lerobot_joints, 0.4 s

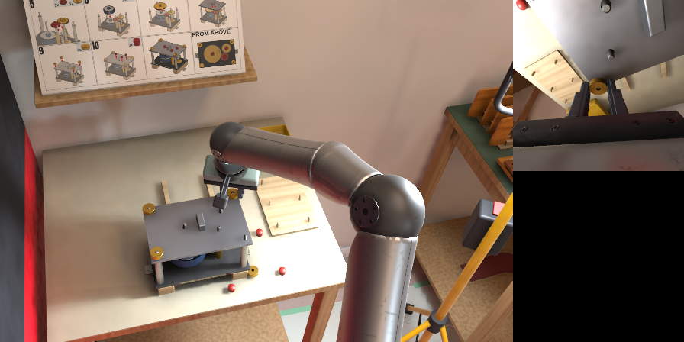R joints 50 37 50 96 -47 53 -120, 600 -177 158, 21 -19 -96, 67 75 0, 24. Torso joints 532. Base. Camera -40 268 1100, 52 -41 -74, -56 -82 6
{"j1.pos": 49.6, "j2.pos": 36.9, "j3.pos": 49.6, "j4.pos": 95.7, "j5.pos": -47.0, "j6.pos": 53.1, "j7.pos": -120.5, "grip.pos": 22, "t1.pos": 531.9, "forward.pos": 0.0, "left.pos": 0.0, "turn_left.pos": 0.0}

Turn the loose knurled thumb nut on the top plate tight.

{"j1.pos": 49.9, "j2.pos": 37.6, "j3.pos": 49.9, "j4.pos": 94.8, "j5.pos": -46.1, "j6.pos": 54.1, "j7.pos": -121.5, "grip.pos": 32, "t1.pos": 531.8, "forward.pos": 0.0, "left.pos": 0.0, "turn_left.pos": 0.0}
